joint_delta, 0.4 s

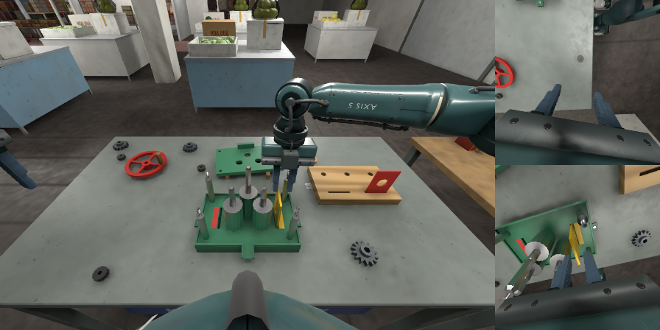R joints 99 28 -98 97 -74 88 -110, 429 -86 963, -15 1 -99, -4 -100 0, 23. L joints 100 88 -71 124 107 -114 114, 300 382 1076, -1 1 -100, -96 27 1, 60. Torso joints 371. Base. Head 0 41. Camera 114 0 1307, 75 0 -66, 0 -100 0

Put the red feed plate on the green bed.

R551622510499516542636507 B500500500 E501500
